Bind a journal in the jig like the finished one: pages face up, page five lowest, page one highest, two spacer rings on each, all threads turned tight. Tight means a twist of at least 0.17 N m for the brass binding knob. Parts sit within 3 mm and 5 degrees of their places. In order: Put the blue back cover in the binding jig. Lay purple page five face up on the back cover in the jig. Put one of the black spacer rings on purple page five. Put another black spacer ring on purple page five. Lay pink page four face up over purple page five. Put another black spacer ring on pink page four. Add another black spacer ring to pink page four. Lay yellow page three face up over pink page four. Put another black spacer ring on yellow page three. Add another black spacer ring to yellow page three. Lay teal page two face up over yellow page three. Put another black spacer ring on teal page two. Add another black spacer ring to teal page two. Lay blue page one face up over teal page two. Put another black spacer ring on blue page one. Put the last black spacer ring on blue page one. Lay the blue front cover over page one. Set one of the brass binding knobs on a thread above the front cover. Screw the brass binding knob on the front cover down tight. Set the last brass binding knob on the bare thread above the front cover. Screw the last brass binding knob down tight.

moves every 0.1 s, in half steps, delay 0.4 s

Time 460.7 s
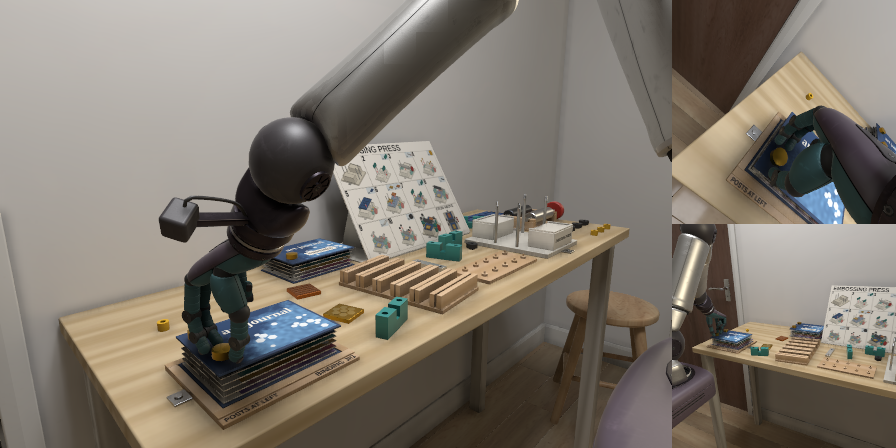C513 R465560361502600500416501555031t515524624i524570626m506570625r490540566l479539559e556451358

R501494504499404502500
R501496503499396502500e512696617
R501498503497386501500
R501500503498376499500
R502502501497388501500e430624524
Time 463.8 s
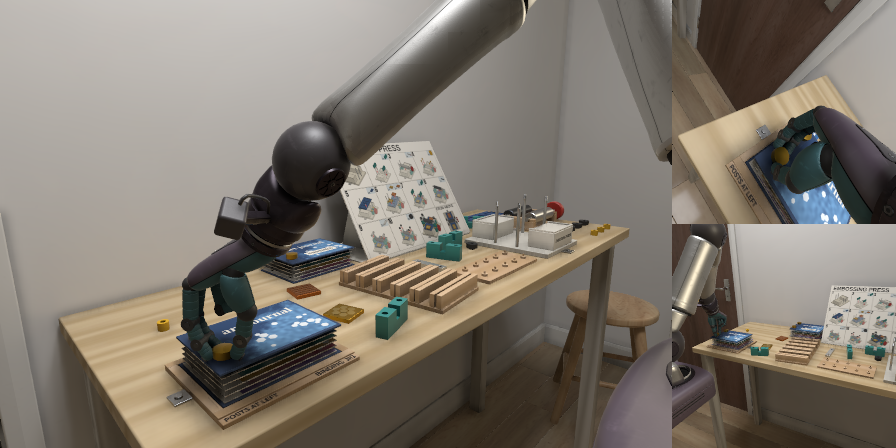C513 R465561361501600499409501542017t514531624i524563625m506564625r490541558l479541552e559452361

R501498498501626498500
R501498498501626498500
R501498498501624498500e414558494
R501498498501624498500
R501500498499610497500
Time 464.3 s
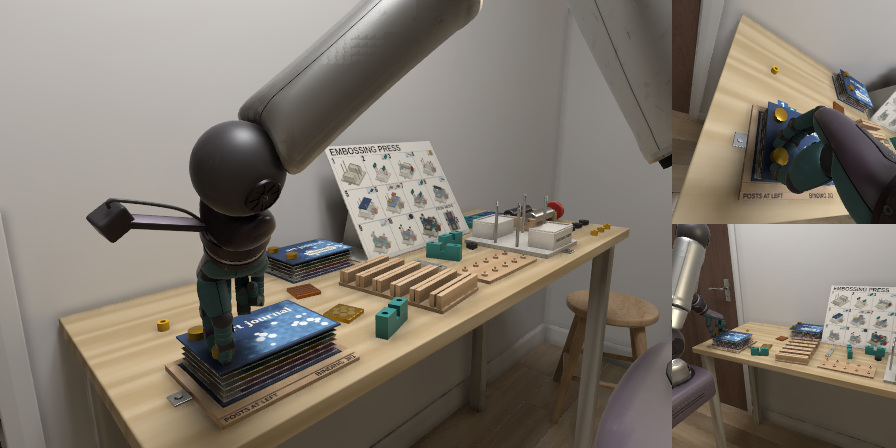C513 R465560361499600500472500596018t515530624i524563625m506563625r490542556l478542551e543454352

R501498496499572497500
R503498497499536497500
hold
hold
hold
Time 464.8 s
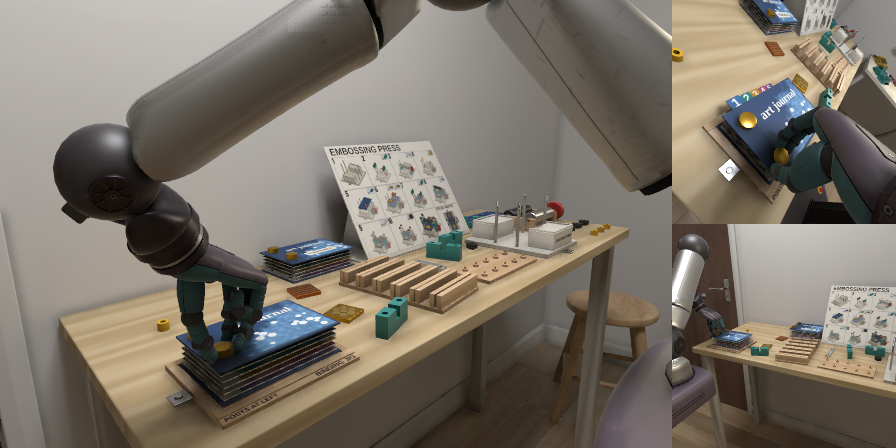C513 R464560362499600501557500582017t514530624i524563625m506563625r490543556l478542551e527465351

hold
R502498501499496502500t503508498m500497499
R502496501499488502500t501503499i499498499m500499499
R502496501500470500500t500499500i500501500m500501500e515488505
R502496501500448500500t499497500i500503500m500503500
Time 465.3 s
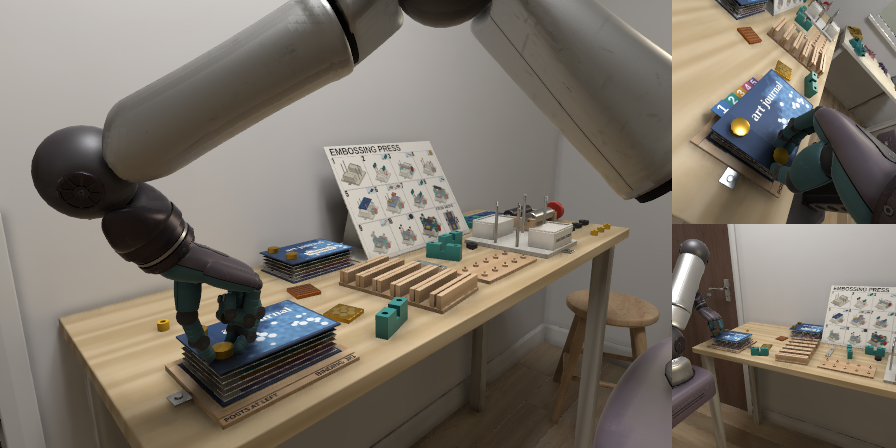C513 R465560361501600500569499572018t515530624i524563625m506563625r490543556l478542551e524467351

R502496501500422500500t500496500i500504500m500504500
R504496499500400500500t500495500i500506500m500505500r500500503l500499503e561454504
R504496499500384500500i500504500r500499504
R506498500500378500500t500498500r500497504l501498506
R504498499500376500500r500498505l501500504
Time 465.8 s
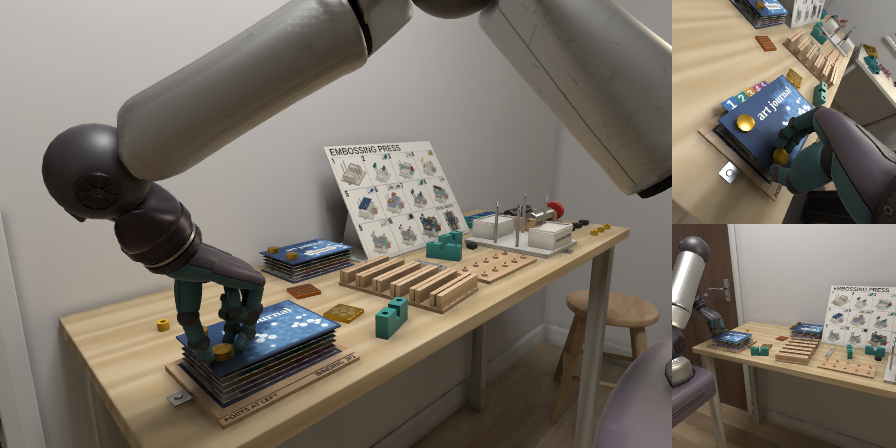C513 R464560361500600500554500584023t515528624i524565625m506566625r490543556l478542551e526465351

R504498499500378500500r500499505e590460515
R504498499499378502500r500501503l500500502
R506498500499378502500r500500502
R506498500499384502500r500500502e574490539
R504498499499392502500l501500501
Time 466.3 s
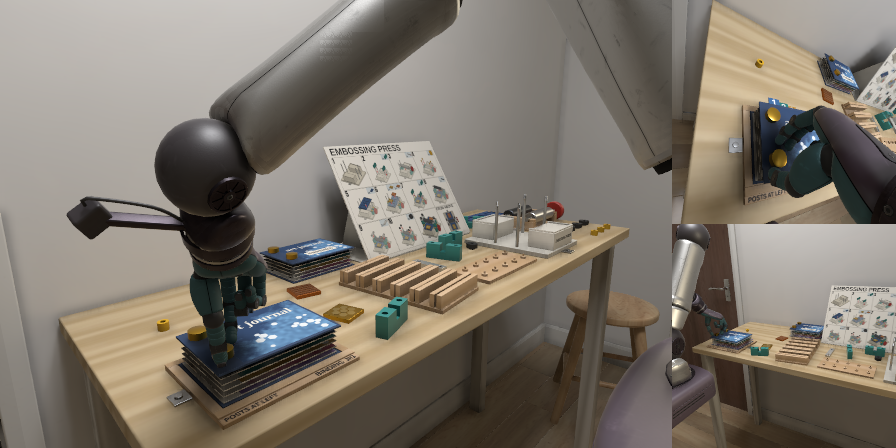C513 R465560362501600500473500596031t515524624i524570625m506570625r490540562l478540557e541455352

R502498501499400502500e562536599
R501498503499406502500l500499501
R501496504499408502500l500499501e569614668
R500494506497408503500
R500494506497404503500
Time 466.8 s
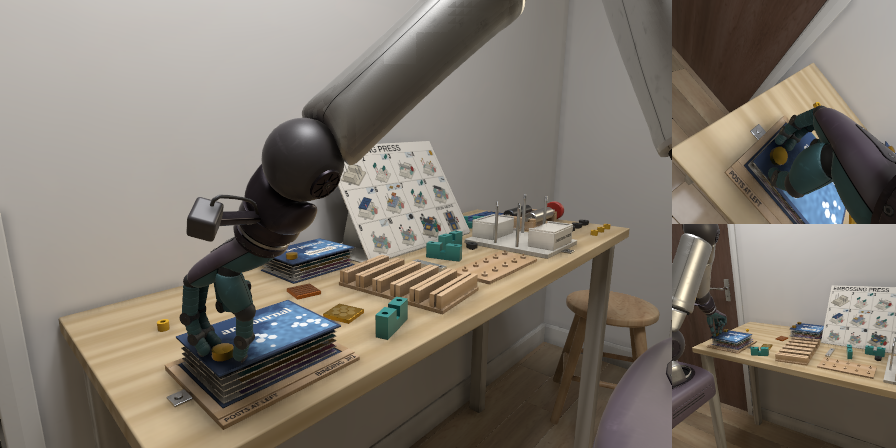C513 R465560361501600500410501543031t515524624i524570625m506570625r490540566l479540559e557451359

R501494504497400503500
R501496503499390502500e498694602
R502500501499382502500
R501502503499376502500
R500502500499390502500e421608513
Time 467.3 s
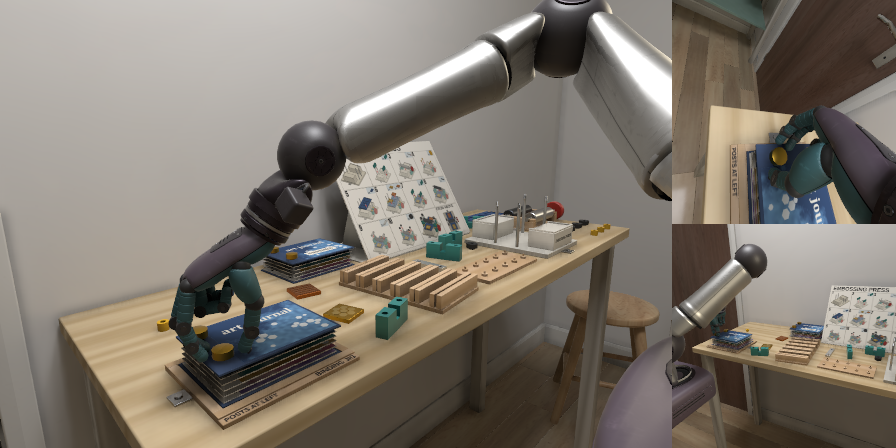C513 R465560362501600500403501477031t515524624i524570625m506570625r490540566l479539560e570474390

R501500498500426500500
hold
R503500499500488500500
hold
hold
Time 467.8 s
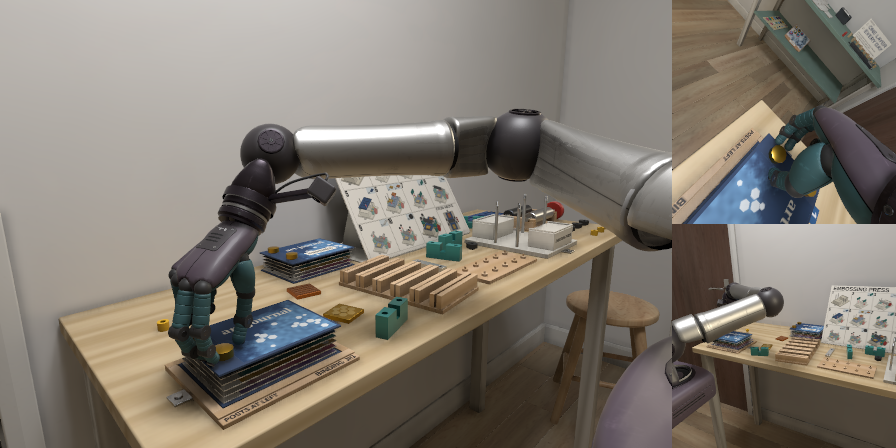C513 R465560362500600500449500414031t515524624i524570625m506570625r490540566l479539560e564508404

Rt500503500i500496500m500497500
R503500499t500504500i500495500m500495500
R503500499500502500500t500504500i500495500
R503500499500508500500t500504500m500495500
R503500499500520500500t500504500i499500500m500495500
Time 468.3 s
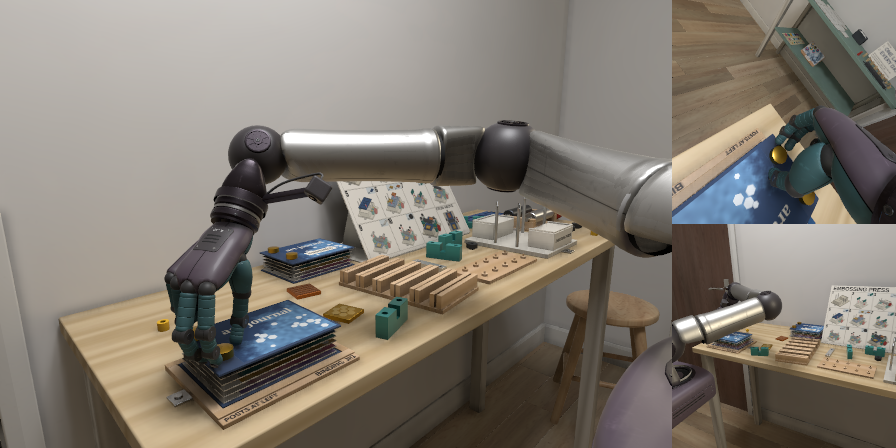C513 R465560362500600500458499409031t515524624i524570625m506570625r490540566l479539560e560512404

R503498499502534501500t500504500m501500500
R504498499502564501500t500501500
R504498499502594501500t500503499i500496499m500497499r500500499l500500499e562412488
R505500497500610500500t501507498i500493499m499493498r500500497l500501498
R503500497499612502500t501510497i499492498m499492497l501500497
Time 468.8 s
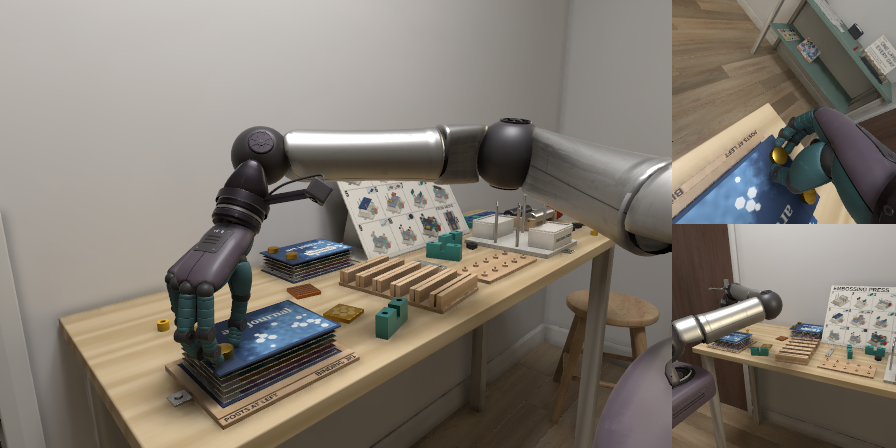C513 R465560362500600500452500412020t515530624i524566626m506564626r490540566l479539560e561511404

R503500497499606502500t502509497r500500497l501501497
R503500497499600502500t503510497m500495498r500500497
R503500497499594502500r500500497l501501498e455320342
R503498497499592502500r500500497l500500498
R503498497499592502500r500500497l500500498e436386336
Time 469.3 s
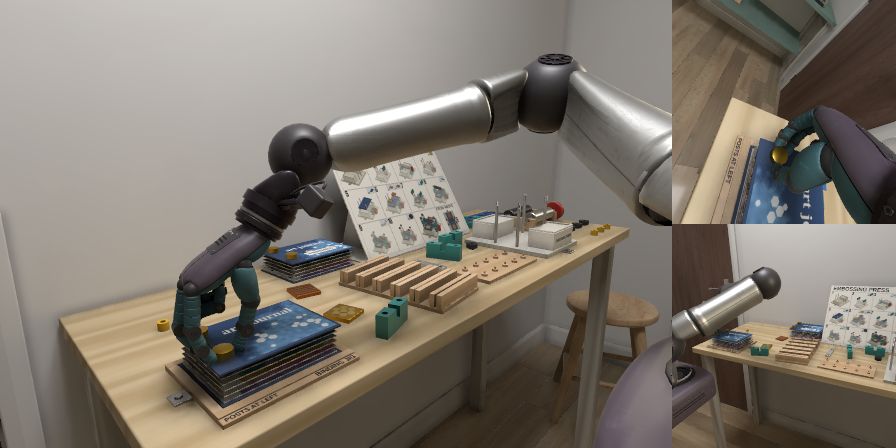C513 R465561362501600501408501462017t514531624i524564625m506562625r490540564l479539557e571491400

R503496499499596502500
R501496498502606501500t506510498r500501498l500501498
R501496498502616501500
R499496497502624501500e422508455
R499496497502626501500t504511497r500501499l500501499
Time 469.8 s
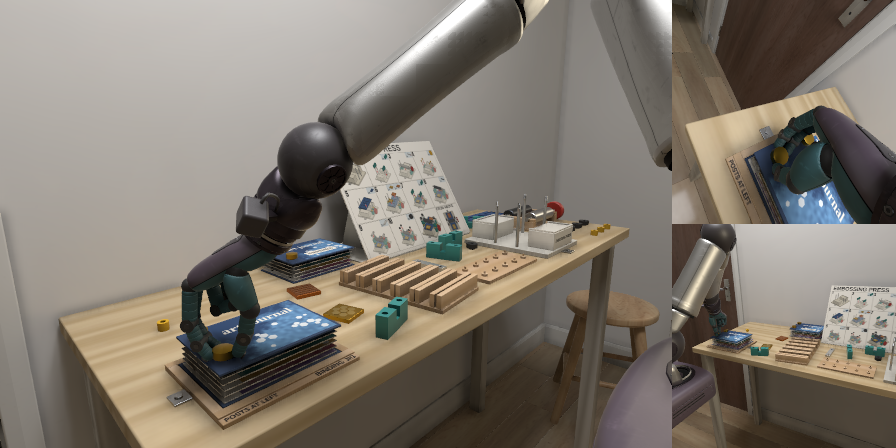C513 R465561361501600500404501528017t513531623i524563625m506563625r490540559l479540554e563456369

R499496497503628499500
R499496497503628499500e404546487
R499498497503628499500m500496499r499501499l500500499
R499500497501628498500
R501500498501628498500e413562496
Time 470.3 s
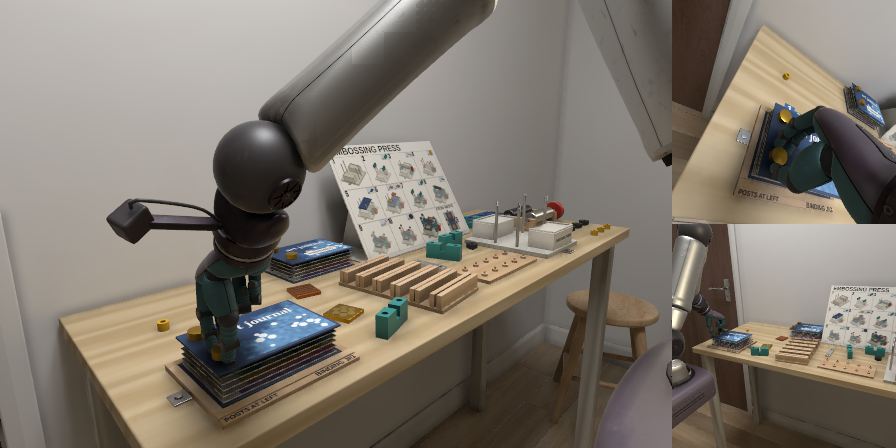C513 R465560362499600499466501594017t515530624i524563625m506561625r490541557l478542552e545453353

R501500498499620497500
R501500498499584496500
hold
hold
hold
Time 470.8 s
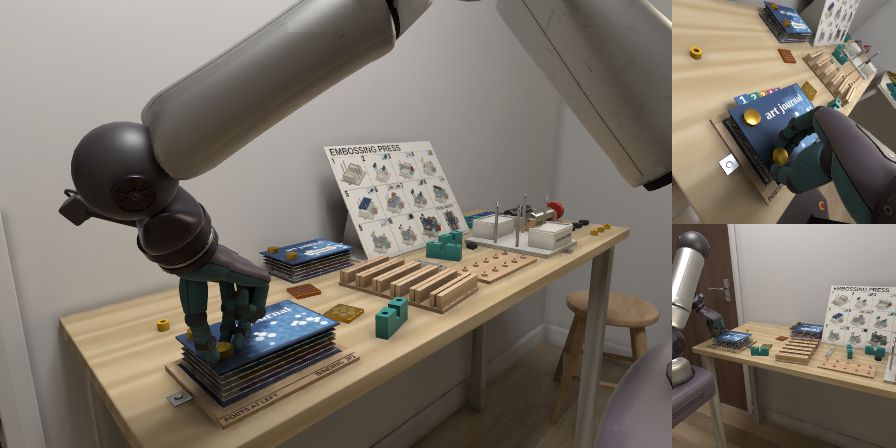C513 R465560361499600500547501588018t514530624i523563625m506562625r490542556l478542551e531462351

hold
R503498499500500500500
Rt503509498i500497500m500496499r500501500
R503498499500496500500t501503500i500499500m500499500r500501500
R500498500498486499500t500499500i500501500m500501500r500499500
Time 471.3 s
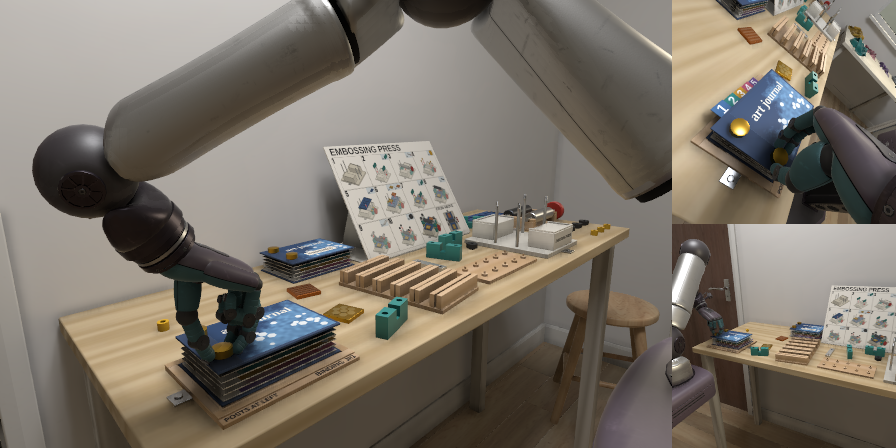C513 R464560361500600500569500572018t514530624i523563625m506562625r490542556l478542551e524467351

R500498500498468499500t500497500i500503500m500504500r500499500
R503498499498444499500t500495500i500506500m500506500e526478504
R505498497500416500500t501495500i500505500m500506499r500499502l500499501
R505498497500390500500t501497500r500499506l501498505
R505498497500376500500m500501500r500499505l501499504e580448506
R505498497501370498500l501499506
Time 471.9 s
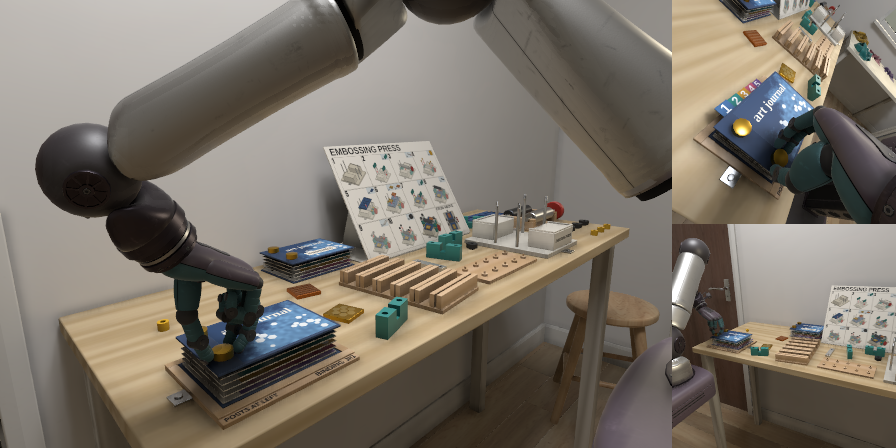C513 R464560362500600500564500577022t514528624i524565625m506565626r490542556l478542551e525466351

R506498500500368500500r500500502
R506498500500368500500r500500502l500499504e595460519
R506498500500368500500r500500502l500500502
R505498497499370502500r500500502e584486541
R504498499499382502500r500500502e573504560
